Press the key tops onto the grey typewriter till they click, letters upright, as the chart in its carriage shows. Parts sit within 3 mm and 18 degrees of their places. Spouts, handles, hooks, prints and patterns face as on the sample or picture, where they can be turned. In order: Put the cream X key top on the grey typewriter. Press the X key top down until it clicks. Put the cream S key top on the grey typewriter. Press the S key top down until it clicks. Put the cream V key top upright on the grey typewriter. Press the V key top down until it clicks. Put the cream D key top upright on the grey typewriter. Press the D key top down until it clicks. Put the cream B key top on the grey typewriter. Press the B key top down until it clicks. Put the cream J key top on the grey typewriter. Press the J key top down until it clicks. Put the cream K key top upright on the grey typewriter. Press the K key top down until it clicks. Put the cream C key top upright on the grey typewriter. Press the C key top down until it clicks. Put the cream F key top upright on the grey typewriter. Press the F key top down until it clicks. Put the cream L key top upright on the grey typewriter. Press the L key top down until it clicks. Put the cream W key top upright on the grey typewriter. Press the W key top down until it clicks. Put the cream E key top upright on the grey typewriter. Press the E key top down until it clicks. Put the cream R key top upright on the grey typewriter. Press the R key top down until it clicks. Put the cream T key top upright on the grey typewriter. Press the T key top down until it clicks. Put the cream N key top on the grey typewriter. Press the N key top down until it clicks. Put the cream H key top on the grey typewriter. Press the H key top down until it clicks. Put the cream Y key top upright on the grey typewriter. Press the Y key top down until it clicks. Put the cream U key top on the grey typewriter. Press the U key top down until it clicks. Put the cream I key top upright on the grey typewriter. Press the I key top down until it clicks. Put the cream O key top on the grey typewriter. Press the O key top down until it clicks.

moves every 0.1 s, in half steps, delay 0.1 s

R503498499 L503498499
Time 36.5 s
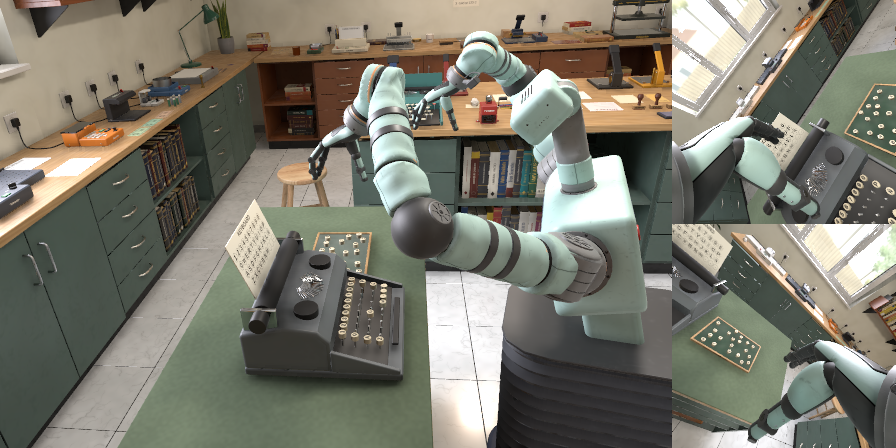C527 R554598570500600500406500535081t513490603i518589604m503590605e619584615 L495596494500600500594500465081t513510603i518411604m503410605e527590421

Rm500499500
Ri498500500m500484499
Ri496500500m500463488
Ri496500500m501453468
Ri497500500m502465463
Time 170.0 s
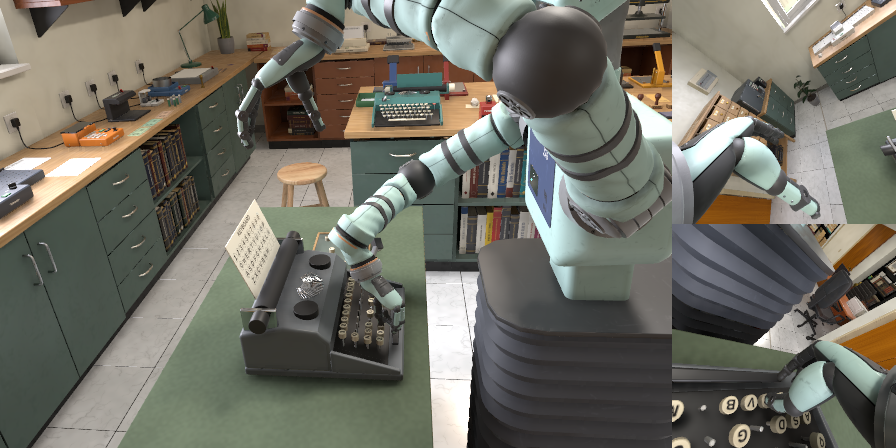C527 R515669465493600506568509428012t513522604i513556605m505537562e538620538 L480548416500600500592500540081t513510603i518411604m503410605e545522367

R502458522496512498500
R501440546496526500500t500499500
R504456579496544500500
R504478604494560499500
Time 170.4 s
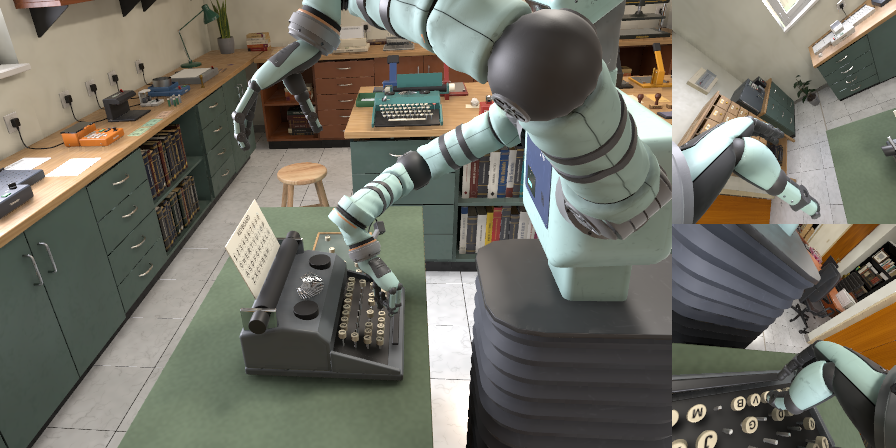C527 R515660475495600505553507415010t512524604i513556605m505537562e541617552 L480548415500600500592500540081t513510603i518411604m503410605e545522366

R501490614494566499500e582508611
R499496614496566500500
R499498613497568501500
R499496610497568501500
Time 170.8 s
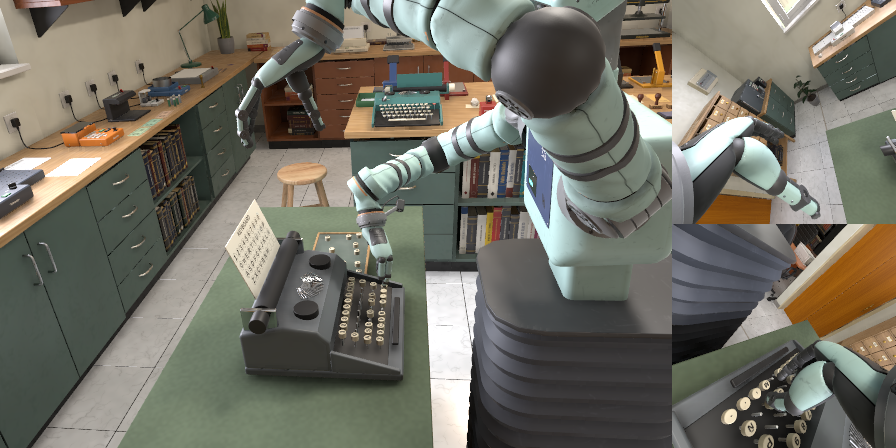C527 R515658500497600503504503400011t512523604i513556605m505537562e561616575 L480548416500600500592500540081t513510603i518411604m503410605e545522367

R496496611497568501500
R489498607496568500500e586480552
R464508590496570498500e555496524
R435518572498572499500
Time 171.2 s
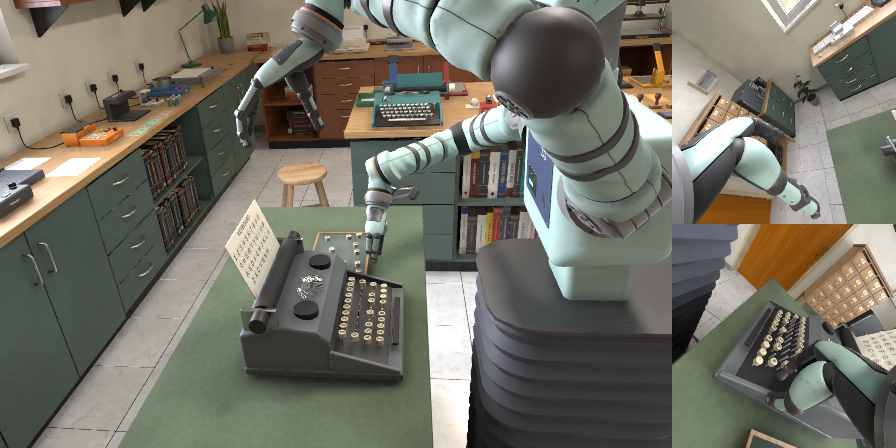C527 R512658521498600501459500409011t512523604i513556605m505537562e576613586 L480548416500600500592500540081t513510603i518411604m503410605e545522367

R412522551500570500500
R400526536500568500500
R397528527499566502500
R404526524499562502500
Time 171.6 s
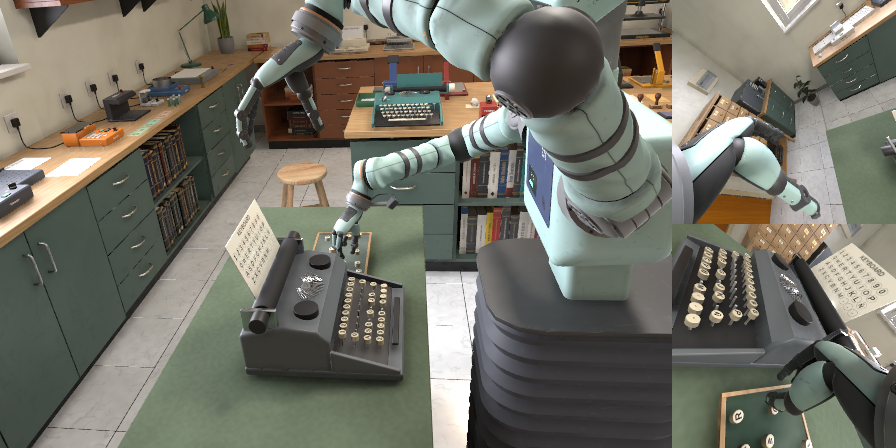C527 R490665533500600500415500448011t512523604i513556605m505537562e573618581 L480548416500600500592500540081t513510603i518411604m503410605e545522367

R422526520500552500500
R442528515500540500500
R467528507502524501500
R489526499
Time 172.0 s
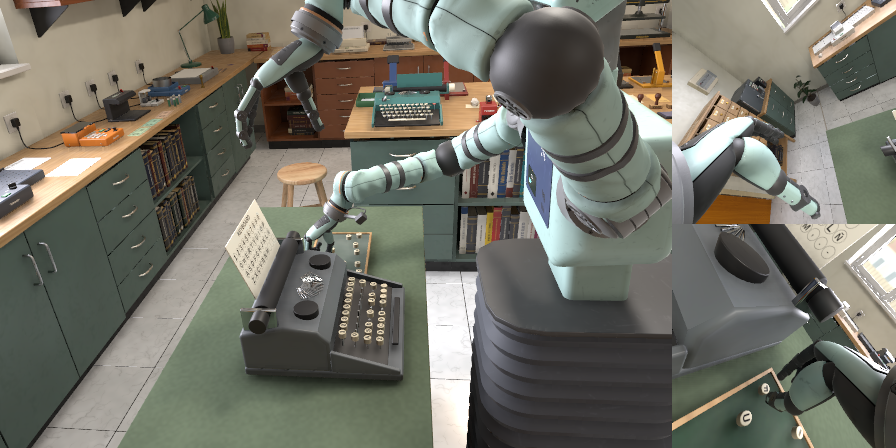C527 R476672537501600499403501476011t512523604i513556605m505537562e566623574 L480548416500600500592500540081t513510603i518411604m503410605e545522367

R497514496
hold
R502498496
hold
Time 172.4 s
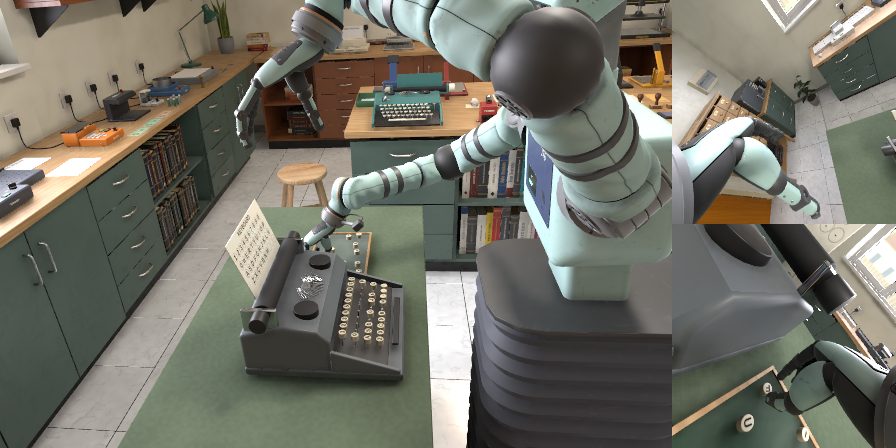C527 R476674537500600500403500476011t512523604i513556605m505537562e565624572 L480548416500600500592500540081t513510603i518411604m503410605e545522367

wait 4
R501496498
hold
hold
R501510498
R501520498
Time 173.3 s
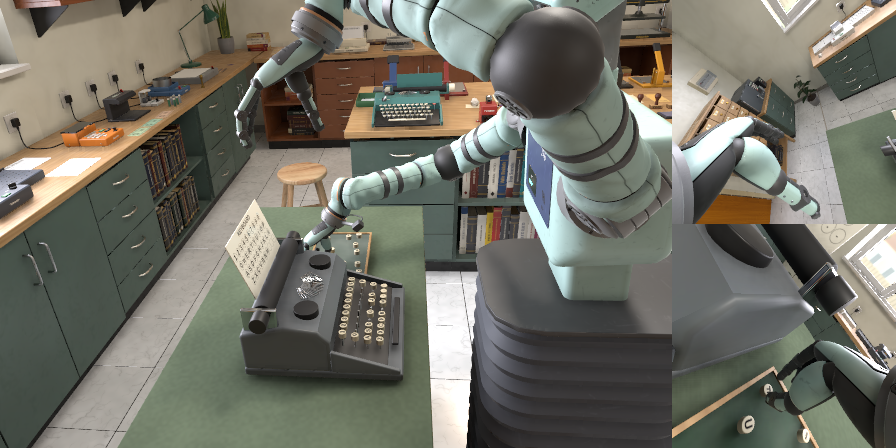C527 R476674537500600500403500476011t512523604i513556605m505537562e565624572 L480548416500600500592500540081t513510603i518411604m503410605e545522367

R503520499
R503516499
hold
hold
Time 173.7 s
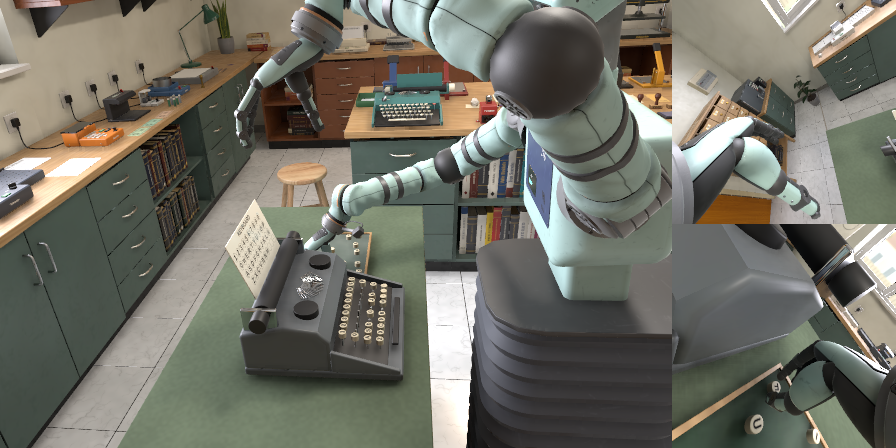C527 R476679536500600500403500476011t512523604i513556605m505537562e566626571 L480548416500600500592500540081t513510603i518411604m503410605e545522367

hold
Rt501505500i500496500
hold
Ri500496500
Rt500504500i500495500
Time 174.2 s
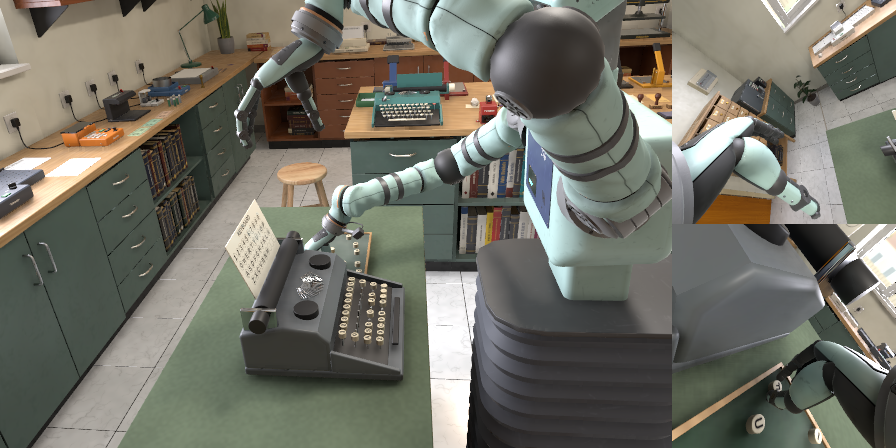C527 R476679536500600500403500476005t513527604i513553605m505537562e566626571 L480548416500600500592500540081t513510603i518411604m503410605e545522367

Rt500501500i500499500
Rt500504498i500495498m500500499
Rt500505498m500500497
Rt500507498i501494498
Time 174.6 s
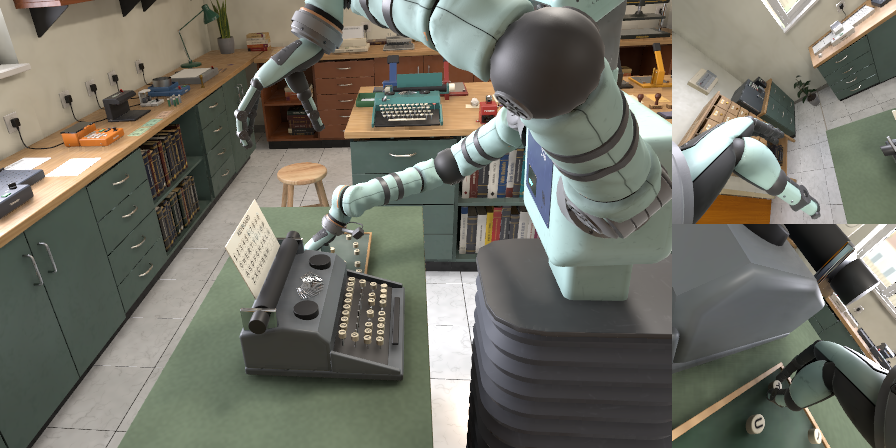C527 R476679536500600500403500476004t513527604i513551605m505537562e566626571 L480548416500600500592500540081t513510603i518411604m503410605e545522367

Ri501495499m500500497
Rm500500497
hold
R501488498t501505499m500500498
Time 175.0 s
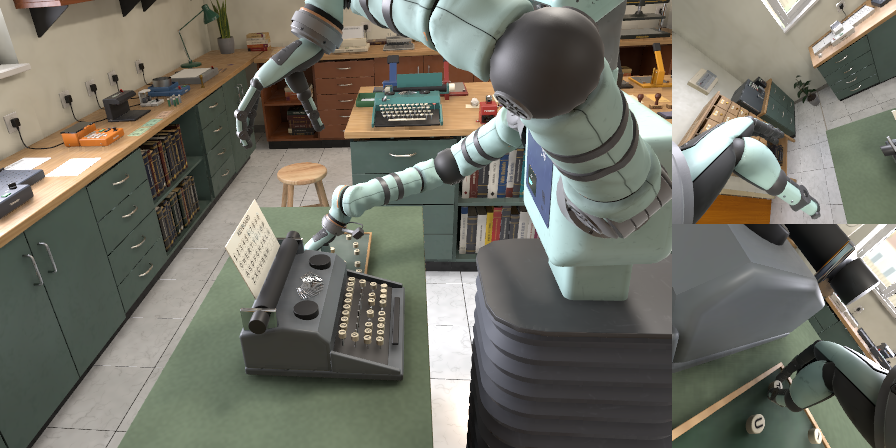C527 R476679536500600500403500476003t513529604i513551605m505537558e566626571 L480548416500600500592500540081t513510603i518411604m503410605e545522367

R501470498
R516452495499490502500
R539438486501474503500
R566436478504454502500
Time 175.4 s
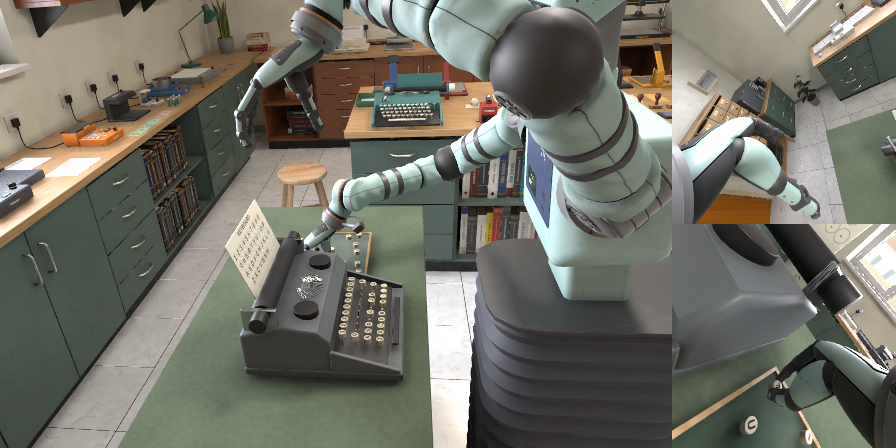C527 R478672536499600500404499471003t513528604i513551605m505537556e568622575 L480548416500600500592500540081t513510603i518411604m503410605e545522367

R590448471504436500500e538464547
R603456464504426500500
R605460460504422500500
R590466450505420498500
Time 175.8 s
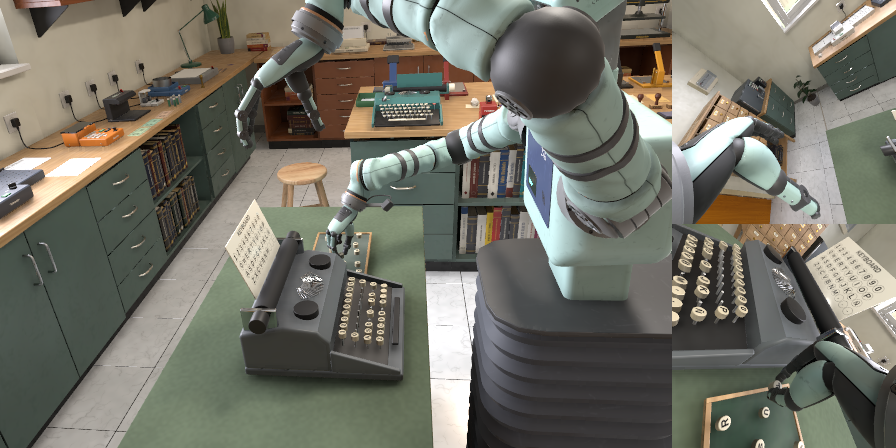C527 R497661529497600504429500430003t513528604i513551605m505537556e576613585 L480548416500600500592500540081t513510603i518411604m503410605e545522367

R566474431505420498500
R536484410505420498500
R511494393506422497500e409518441
R498498384508422497500e395518420
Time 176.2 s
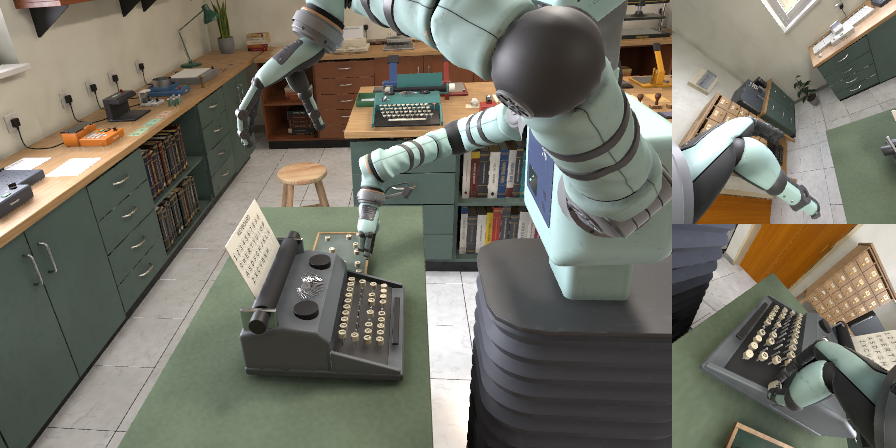C527 R509657513494600506481505402003t513528604i513551605m505537556e564613580 L480548416500600500592500540081t513510603i518411604m503410605e545522367

R497498381508424497500e394508406
R498498384508426497500e398500394
R496498387508426497500e406492383
R498502400508434497500
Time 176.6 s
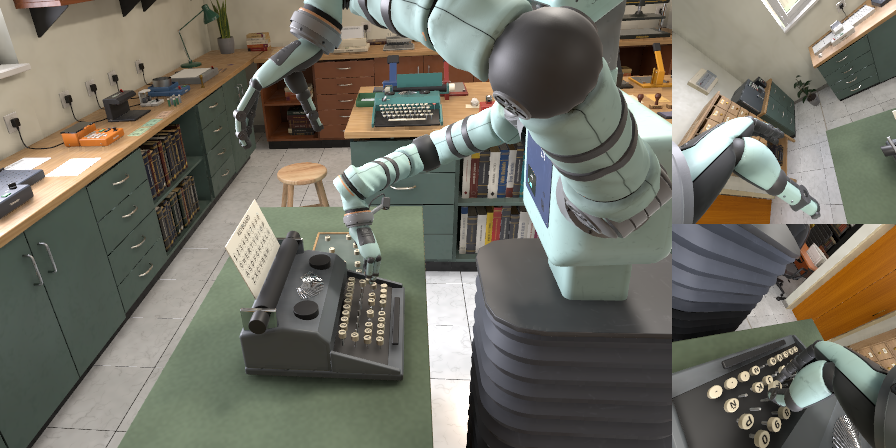C527 R507657487492599508538511408003t513528604i513551605m505537556e542613557 L480548416500600500592500540081t513510603i518411604m503410605e545522367

R498510418507446499500
R499520445504464500500
R503524477
R504520497500498500500
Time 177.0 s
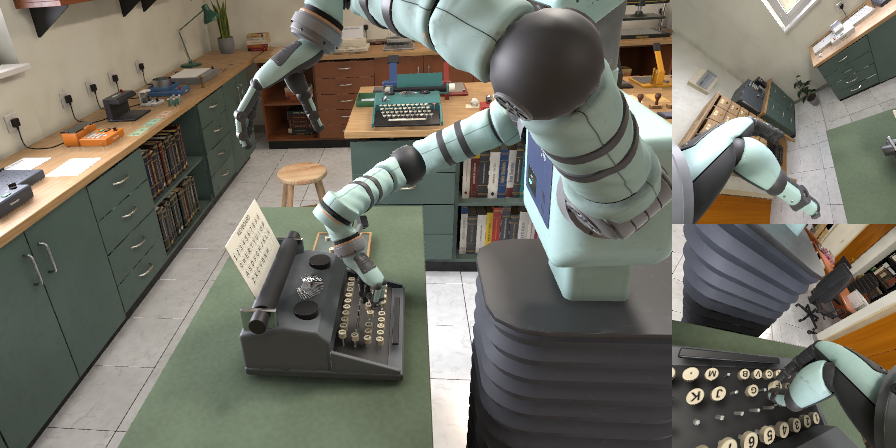C527 R506661471491599510568514428003t513528604i513551605m505537556e535613540 L480548415500600500592500540081t513510603i518411604m503410605e545522367

hold
R501500503
hold
hold
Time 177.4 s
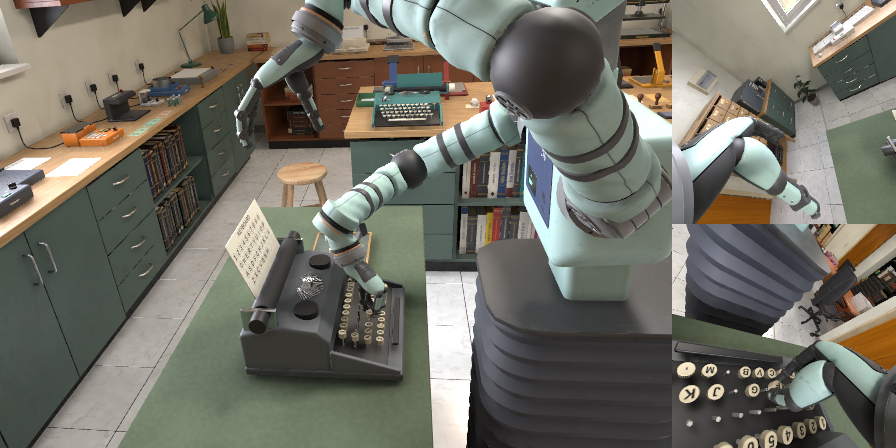C527 R506663471491599510568514428003t513528604i513551605m505537556e535614540 L480548416500600500592500540081t513510603i518411604m503410605e545522367

hold
hold
hold
hold
R503498504
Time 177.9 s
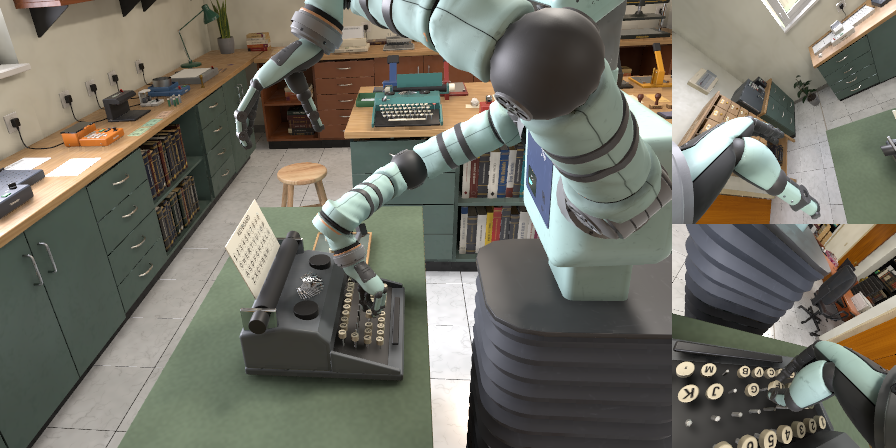C527 R506663471491599510568514428003t513528604i513551605m505537556e535614540 L480548416500600500592500540081t513510603i518411604m503410605e545522367

R503498504
hold
hold
R503500504500496500500
R503504504500492500500
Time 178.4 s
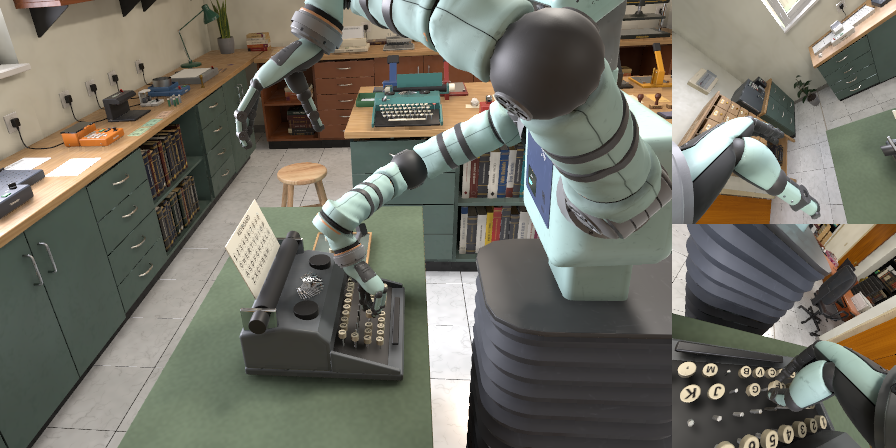C527 R506663472491599510568514428003t513528604i513551605m505537556e535614540 L480548416500600500592500540081t513510603i518411604m503410605e545522367

R503506504500490500500
R504508502499492502500
R504508502
R502508501
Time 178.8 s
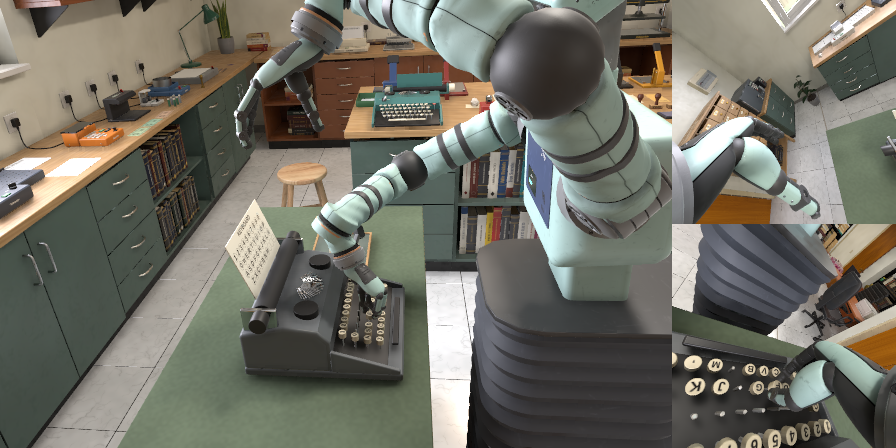C527 R507665472490599509573514433003t513528604i513551605m505537556e535615539 L480548416500600500592500540081t513510603i518411604m503410605e545522367

R502504501
hold
hold
Rt500504499i500496499
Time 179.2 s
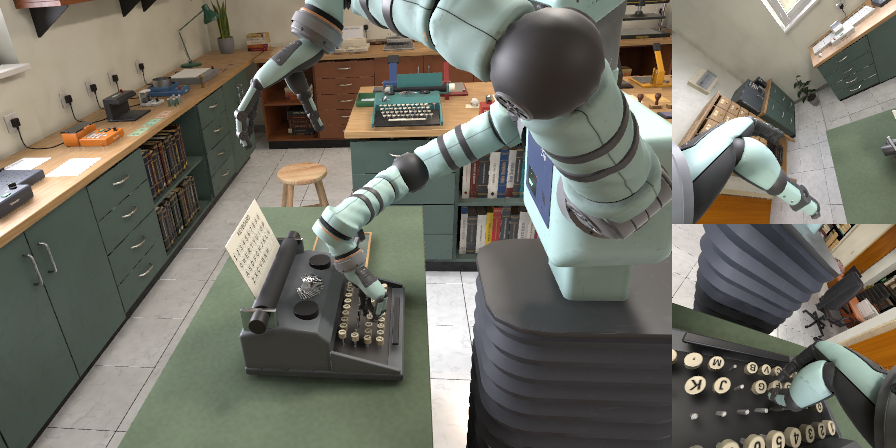C527 R507667472490599509573514433003t513528604i513551605m505537556e536615539 L480548416500600500592500540081t513510603i518411604m503410605e545522367

Rt500501500i500499500
Rt500499500i500501500
Rt500499500i500501500
Rt500498500i500502500
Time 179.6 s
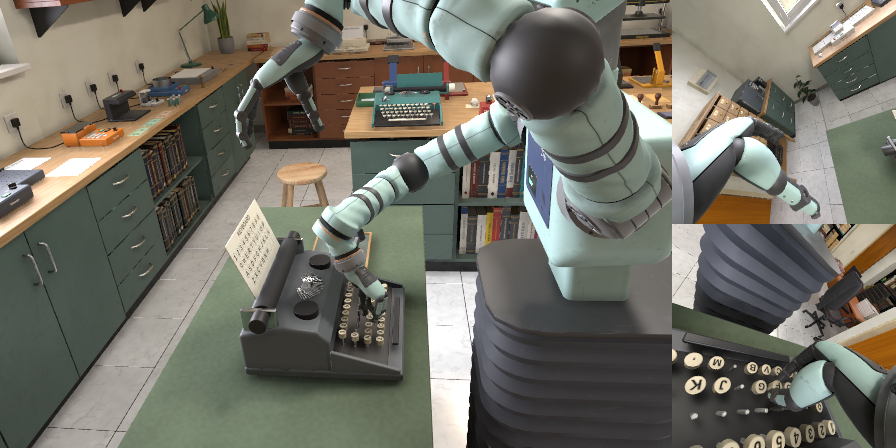C527 R507667472490599509573514433005t513527605i513552606m505537556e536615539 L480548416500600500592500540081t513510603i518411604m503410605e545522367

Rt500497500i500502500
Rt500497500i500503500
Rt500497500m500500502
Rm500499503
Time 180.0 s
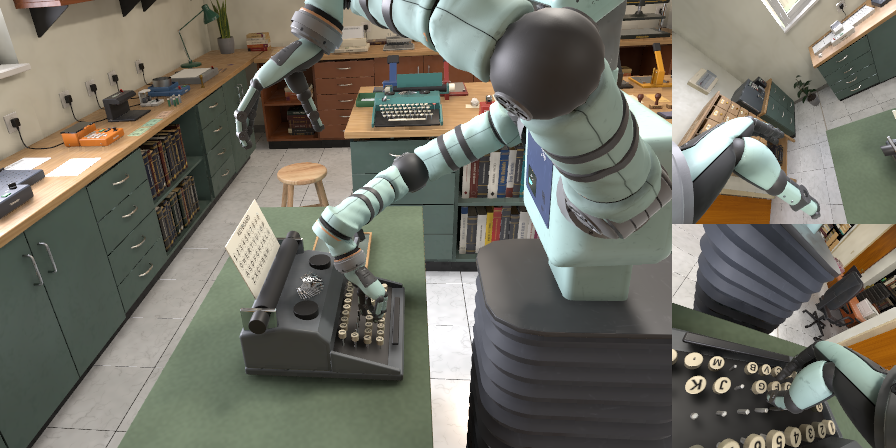C527 R506667472490599509572514433010t513524605i513555606m505537557e536615539 L480548416500600500592500540081t513510603i518411604m503410605e545522367

Rm500499503
R502494501m500499503
R504482497m500500502
R506474492497500496500m500500502
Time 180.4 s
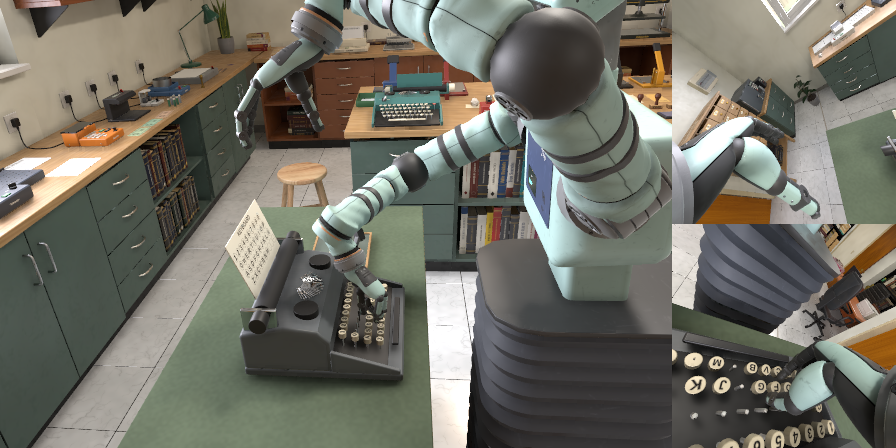C527 R507665472490599509572514432010t512523605i513556606m505536560e535615539 L480548416500600500592500540081t513510603i518411604m503410605e545522367

R510482485495500493500
R513492480493500492500m500501501
R509496487494500495500
R505498496
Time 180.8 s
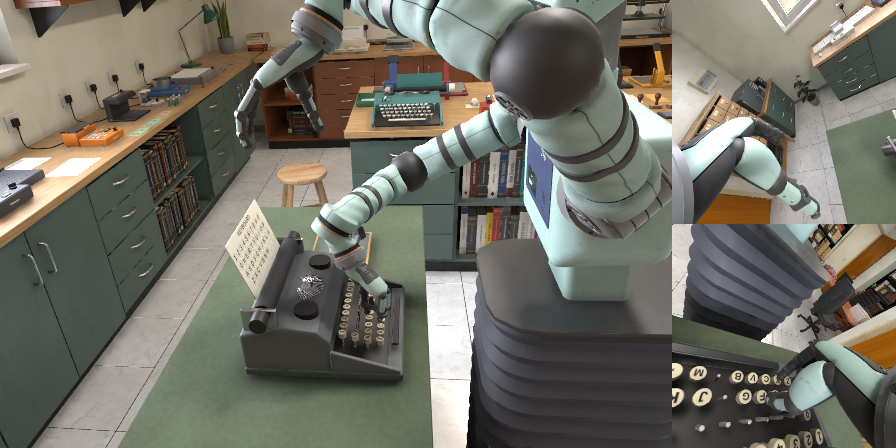C527 R509663468495600505573507432011t512523605i513556606m505537562e535615538 L480548416500600500592500540081t513510603i518411604m503410605e545522367

Rm500500501
hold
hold
R506504505
R509512509
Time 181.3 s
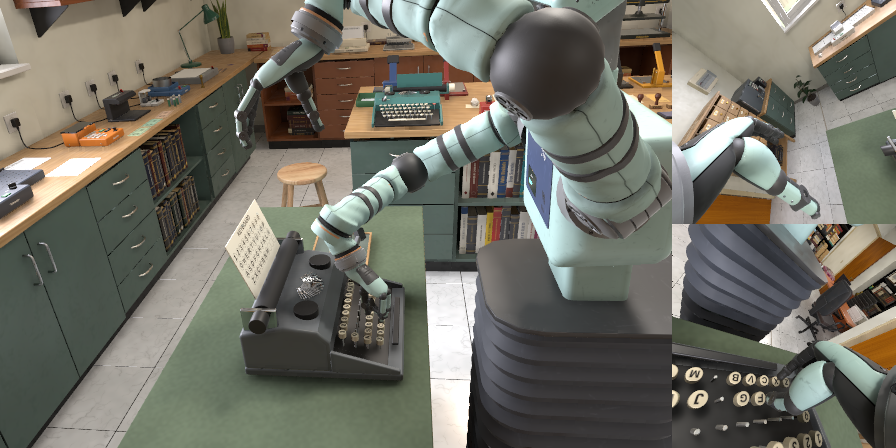C527 R509664468495600505573507432011t512523605i513556606m505537563e535615538 L480548416500600500592500540081t513510603i518411604m503410605e545522367

R507516508
R504518505
R502518501
R502522501
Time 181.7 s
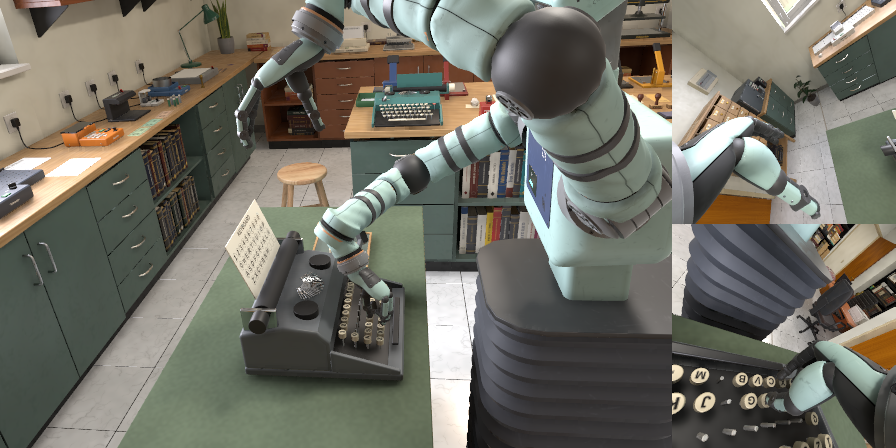C527 R510666469494600505573508432012t513522604i513556606m505537563e536616538 L480548416500600500592500540081t513510603i518411604m503410605e545522367

hold
hold
hold
hold
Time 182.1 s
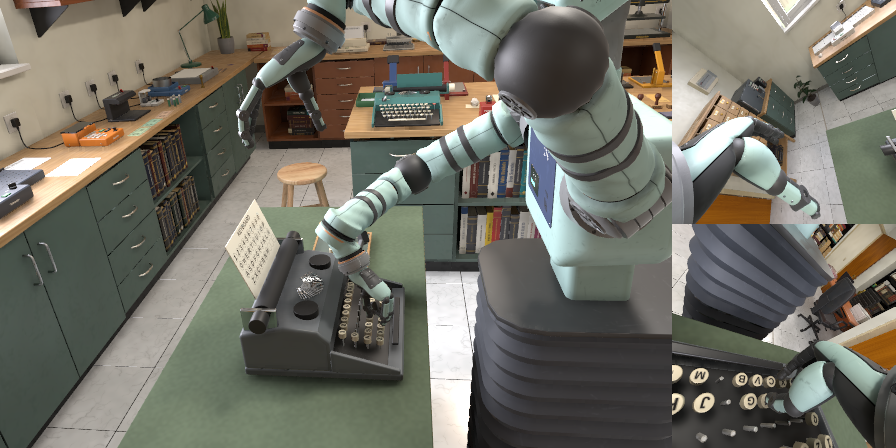C527 R510666469493600505573509432012t513522604i513556606m505537563e536616538 L480548416500600500592500540081t513510603i518411604m503410605e545522367

R501504503t500501501
R502486510497502496500t500501501
R505472539496516498500t500501501
R507466572496532500500
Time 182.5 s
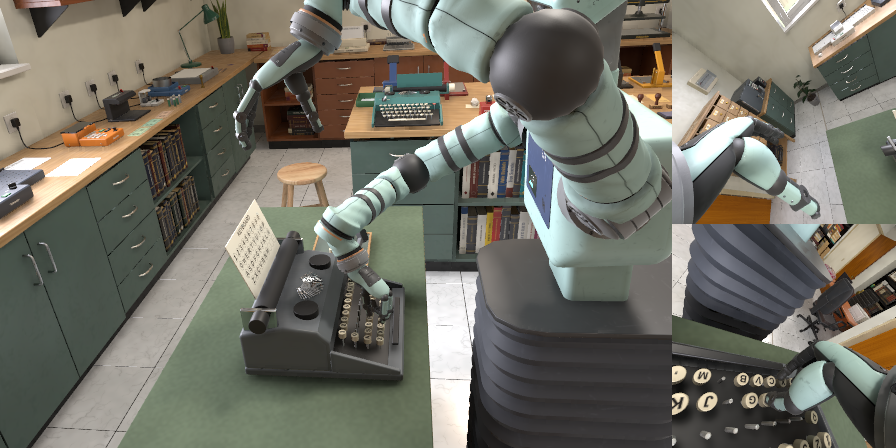C527 R509664471494600505571508430011t513523605i513556606m505537563e536616539 L479549415500600500592500540081t513510603i518411604m503410605e545522367

R510476598496544500500t500500499
R511488612496550500500
R510494614496552500500t500499500e580506601
R508496613496552498500t500499500
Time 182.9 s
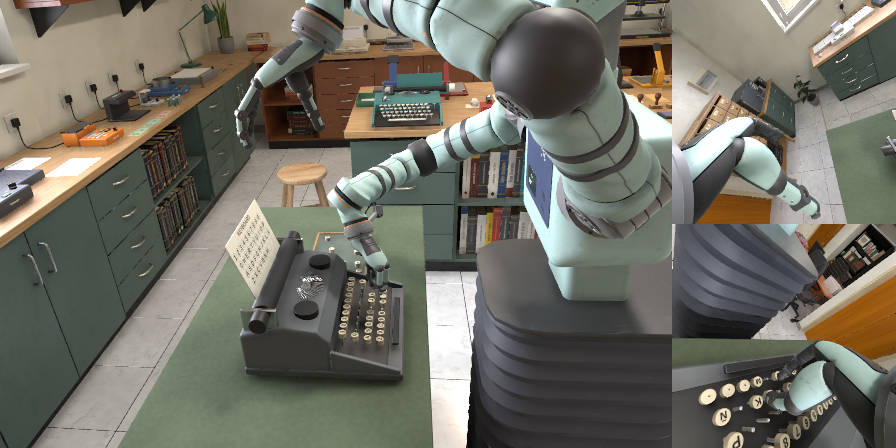C527 R511660495495600503539505408011t513523604i513556606m505537563e551616567 L480548416500600500592500540081t513510603i518411604m503410605e545522366

R508498613496552498500
R505498611496554498500
R494500610498554499500
R482506608498554499500
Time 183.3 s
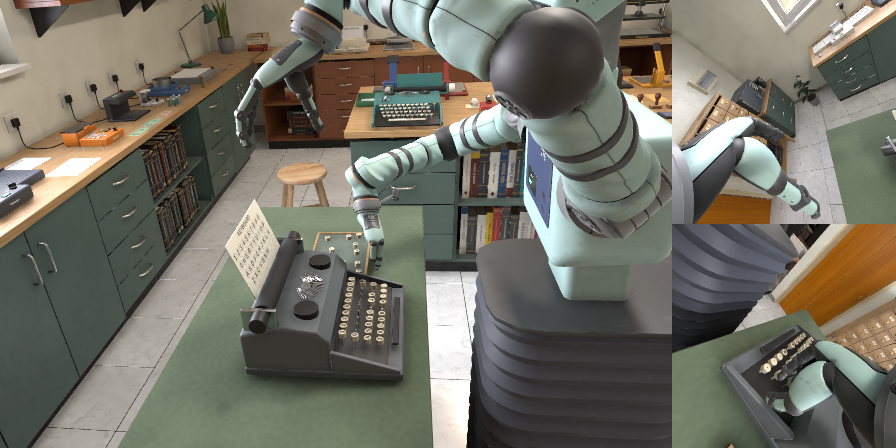C527 R511660520497600502498502400011t513523604i513556606m505537563e570612584 L480548416500600500592500540081t513510603i518411604m503410605e545522367

R464514603498554499500
R448520595498554499500
R439522590498552499500
R437522589500552500500
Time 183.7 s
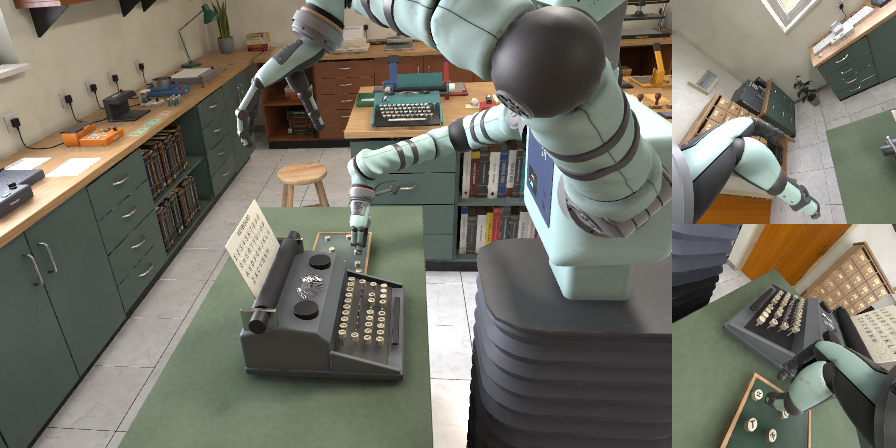C527 R501665542499600501459500409011t513523604i513556606m505537563e576611587 L480548416500600500592500540081t513510603i518411604m503410605e545522367

R438524587500552500500
R443522583499550502500
R452520570499544502500
R459518556502536501500
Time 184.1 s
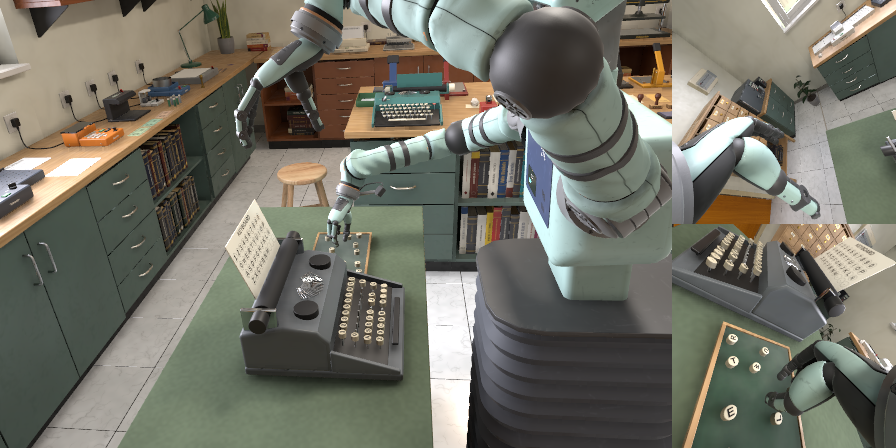C527 R488670561500600499428499430011t513523604i513556606m505537563e575612586 L480548416500600500592500540081t513510603i518411604m503410605e545522367

R473518533502522501500
R485516515502510501500
R494510503502504501500
hold
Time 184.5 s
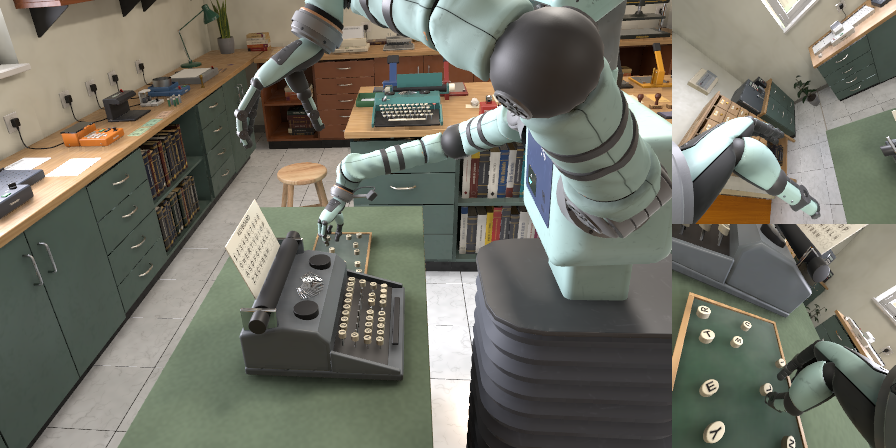C527 R484674566500600500421500439011t513523604i513556606m505537563e572614584 L480548416500600500592500540081t513510603i518411604m503410605e545522367

hold
R502496496500500500500
hold
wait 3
R502496496
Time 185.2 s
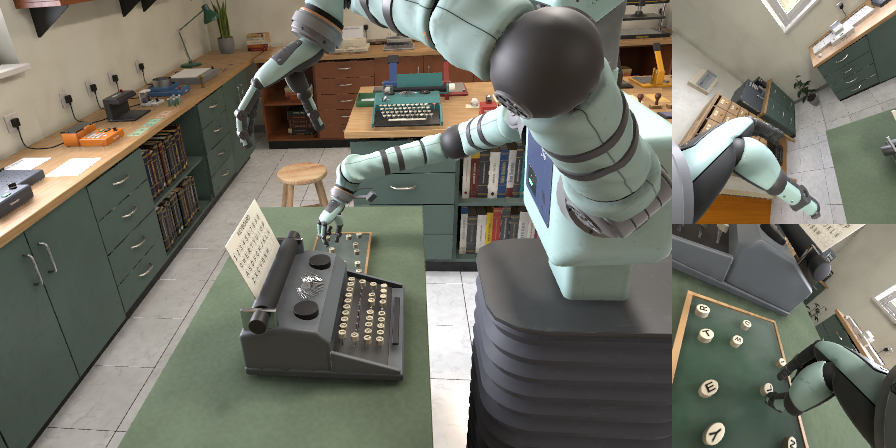C527 R484674566500600500421500439011t513523604i513556606m505537563e572614583 L480548416500600500592500540081t513510603i518411604m503410605e545522367

hold
R502496496
hold
R501496498
hold
R501502498
R501514498
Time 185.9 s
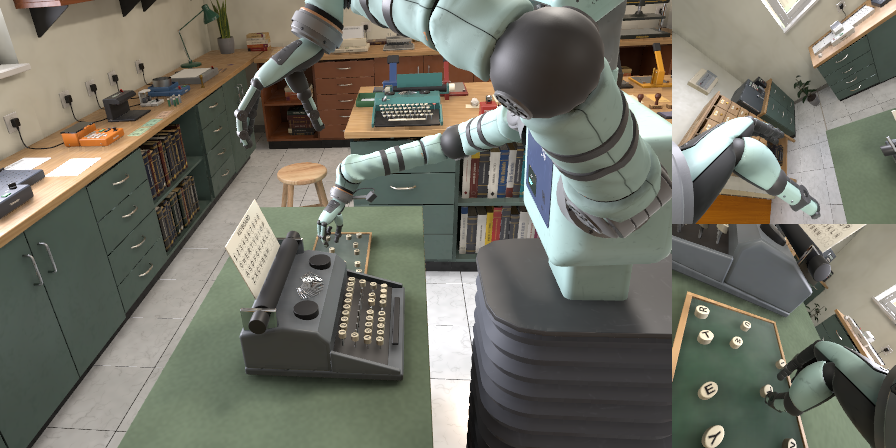C527 R484674566500600500421500439011t513523604i513556606m505537563e572614583 L480548416500600500592500540081t513510603i518411604m503410605e545522367

R503520499
R503518499
R503510499
R501502498
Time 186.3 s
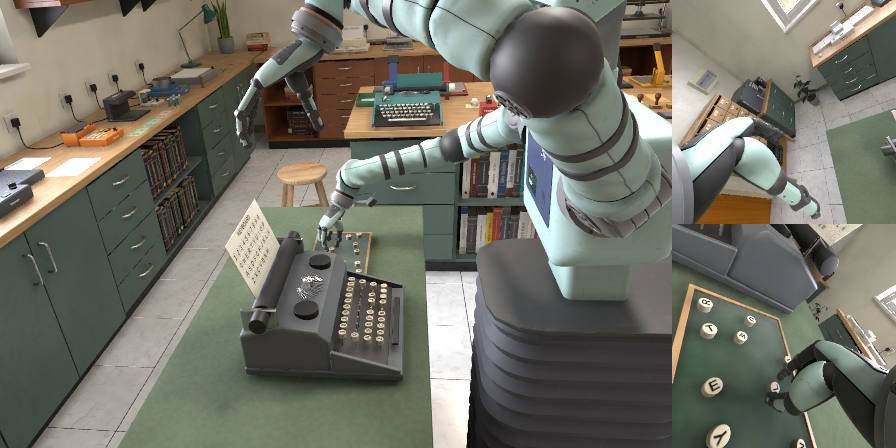C527 R484679566500600500421500439011t513523604i513556606m505537563e572617582 L480548416500600500592500540081t513510603i518411604m503410605e545522367

R501498498
hold
hold
Rt500505500i500494500
hold
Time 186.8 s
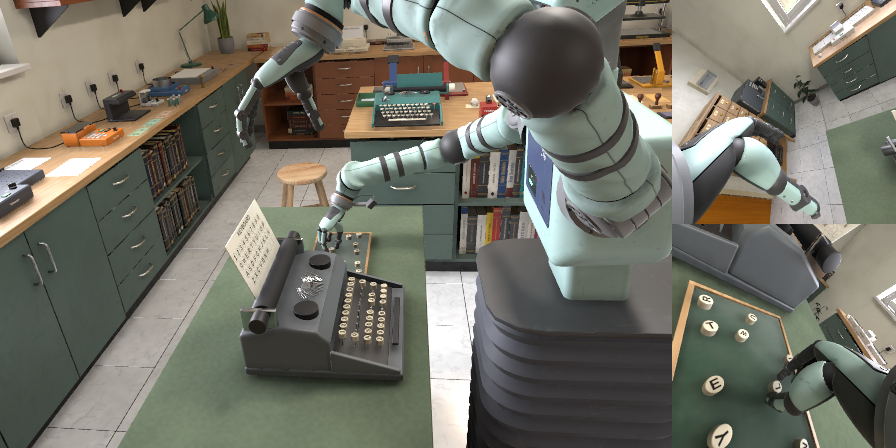C527 R484679566500600500421500439010t513523604i513555606m505537563e571617582 L480548416500600500592500540081t513510603i518411604m503410605e545522367

Ri500493499
Rt500504500i501493500
Rt500503499i500496499m500500499
Rt501505498i501494497m500500497
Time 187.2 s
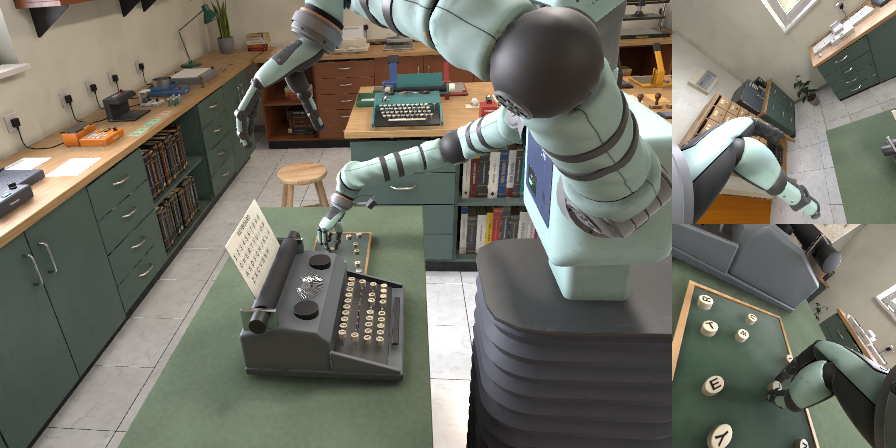C527 R484679566500600500421500439004t513526605i513550606m505537562e571617582 L480548416500600500592500540081t513510603i518411604m503410605e545522367

R503498499i501495497
Rt500508498i501493498m500500497
Rm500500497
hold
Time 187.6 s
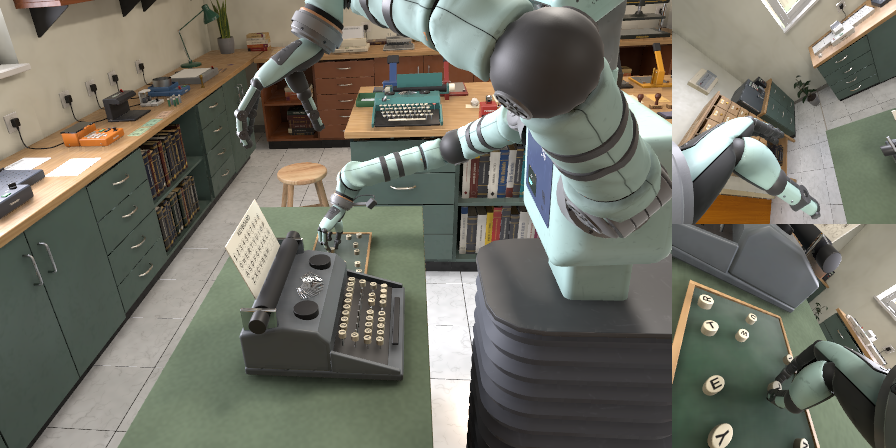C527 R484679566500600500421500439004t513527604i513549606m505537559e571617582 L480548416500600500592500540081t513510603i518411604m503410605e545522367

hold
R501478498t501507499m500500498
R505458494500494500500
R517454477500470500500
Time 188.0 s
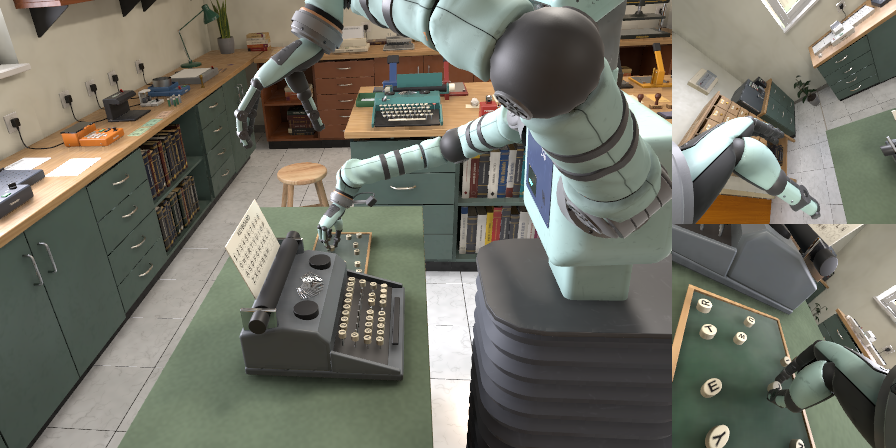C527 R484676565500600500421500438004t512527605i513549606m505537557e572616582 L480548416500600500592500540081t513510603i518411604m503410605e545522367

R527460458500442500500
R532466447500426500500
R536474440500420500500
R537478438498416499500
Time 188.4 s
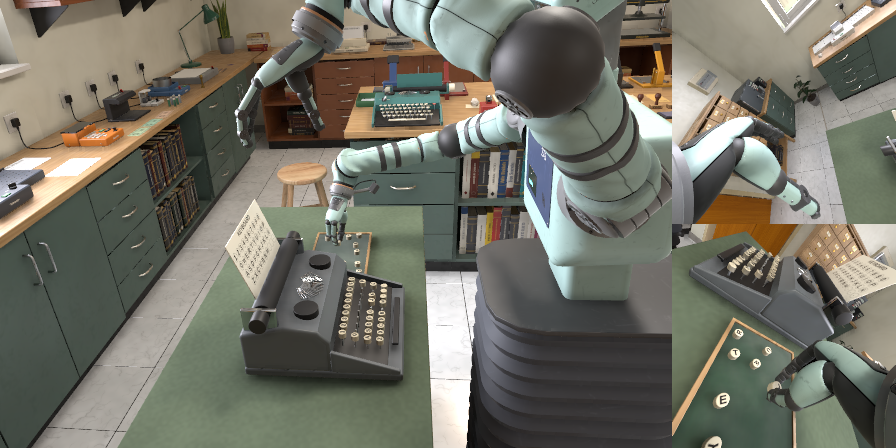C527 R491668555499600501462500407004t512527605i513549606m506537556e569613583 L480548416500600500592500540081t513510603i518411604m503410605e545522367

R539478439499416497500
R539478439501416498500
R537478438500416500500
R537478438498416499500
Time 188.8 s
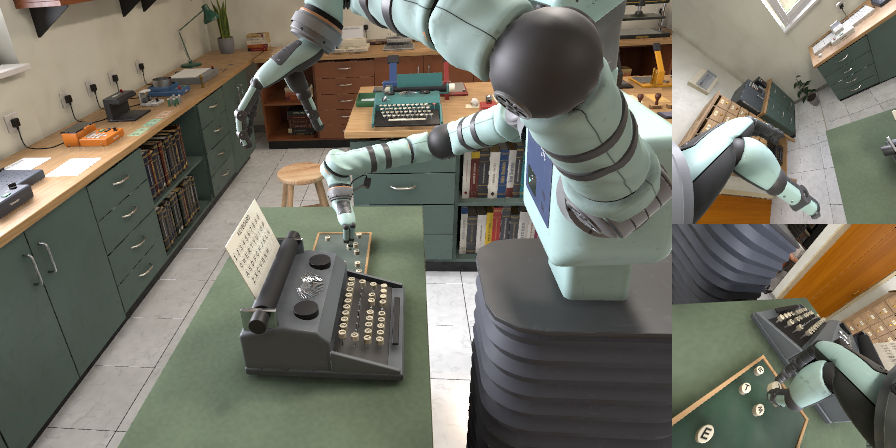C527 R499664542499600500525501403004t512527605i513549606m506537556e561612578 L480548416500600500592500540081t513510603i518411604m503410605e545522367

R539478439499416497500
R539478439501416498500
R537480438501416498500
R529484436501416498500
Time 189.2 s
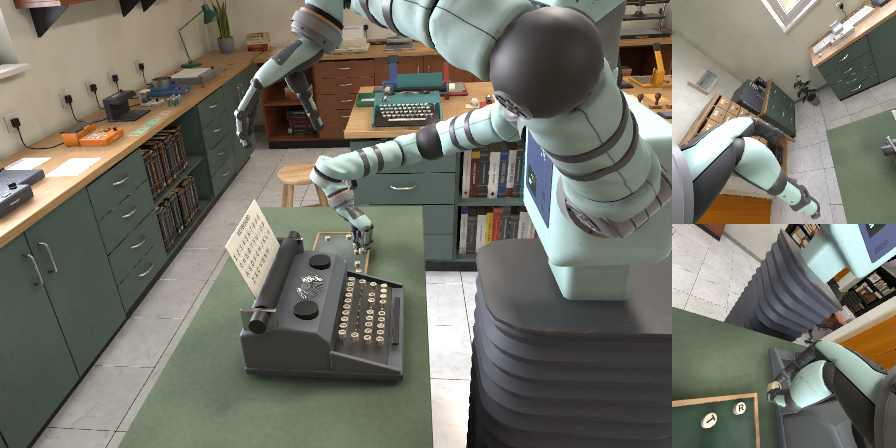C527 R507660529500600500577500437004t512527605i513549606m506537556e551609572 L480548416500600500592500540081t513510603i518411604m503410605e545522367

R522488432500416500500
R512494430500416500500
R504498428501416498500e437476426
R501500428500418500500e436460424
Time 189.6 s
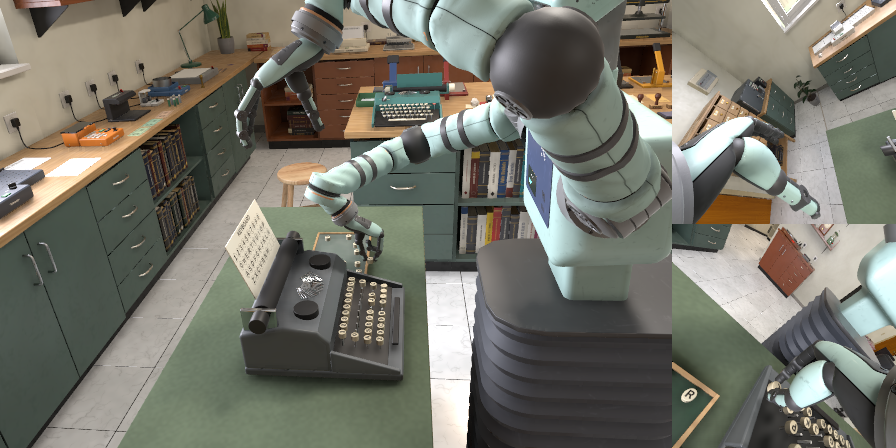C527 R509659513500600500600500496004t512527605i513549606m506537556e538605559 L480548416500600500592500540081t513510603i518411604m503410605e545522367

R502500431500422500500e445458424
R502500440500432500500e459468428
R502502454500444500500e471478439
R502510470500464500500e484492458
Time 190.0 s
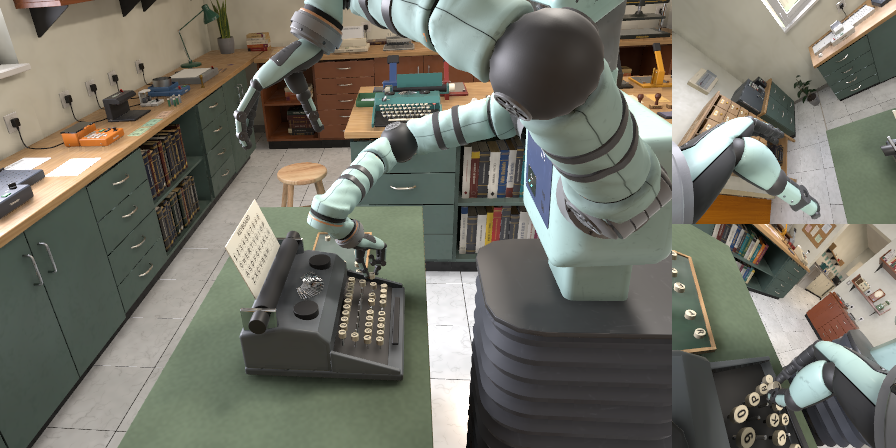C527 R509660500500600501588500547004t512527605i513549606m506537556e529598544 L480548416500600500592500540081t513510603i518411604m503410605e545522367

R504518484498480499500e495506475
R503512495
R502504501
hold
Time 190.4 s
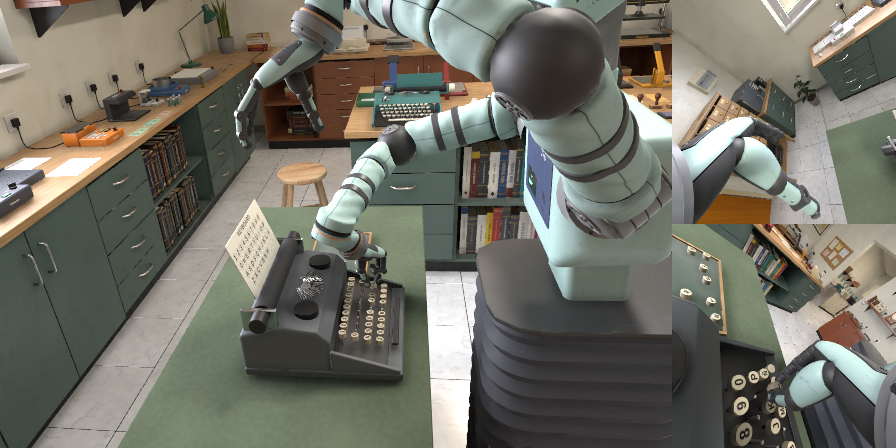C527 R509663498501600500583499555004t512527605i513549606m506537556e528599540 L480548416500600500592500540081t513510603i518411604m503410605e545522367

hold
hold
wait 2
R503498504
hold
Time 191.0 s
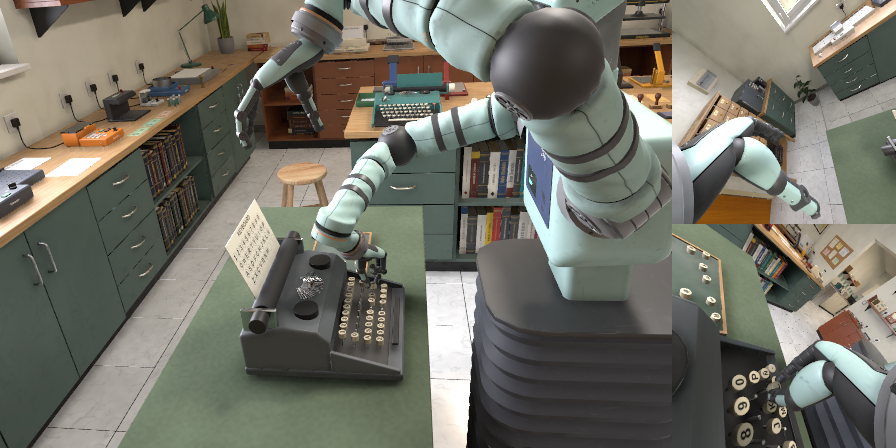C527 R509663498501600500583500555004t512527605i513549606m506537556e528599540 L480548416500600500592500540081t513510603i518411604m503410605e545522367

hold
hold
R503504504
R504512505499498502500
R503514504
